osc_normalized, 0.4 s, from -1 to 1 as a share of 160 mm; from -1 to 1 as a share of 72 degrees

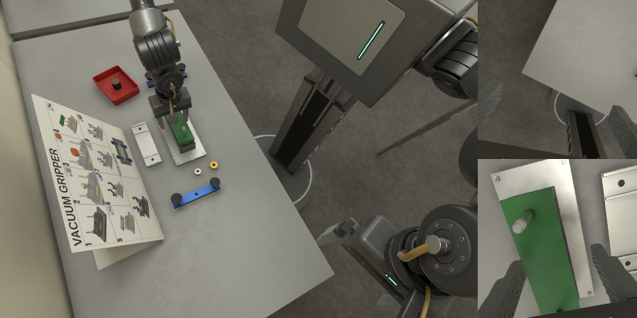R 478 -227 116, 0 0 -100, 96 -28 0, 68. L 532 343 434, 0 0 -100, 0 -100 0, 110. Base. Camera 714 206 840, -38 -25 -89, -73 67 12

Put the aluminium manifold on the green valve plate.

[0.454, -0.203, -0.143, 0.000, 0.000, 0.000, -0.24, 0.000, 0.000, 0.000, 0.000, 0.000, 0.000, -1.00, 0.000, 0.000, 0.000]
